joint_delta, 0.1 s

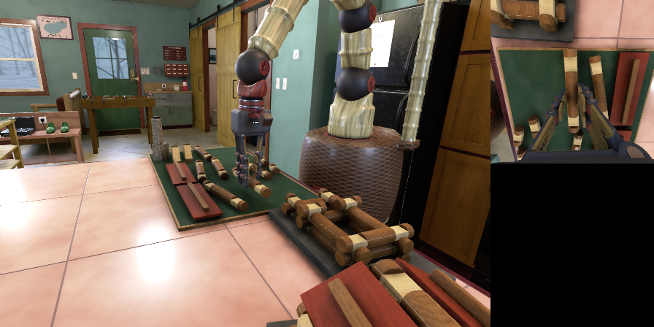R joints 0 12 34 95 0 38 107, 565 3 65, 0 0 -100, 96 -29 0, 24. Torso joints 293. Camera 1075 524 331, -66 -69 -30, -73 68 1

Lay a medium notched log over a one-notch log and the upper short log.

R463492480489499540544476
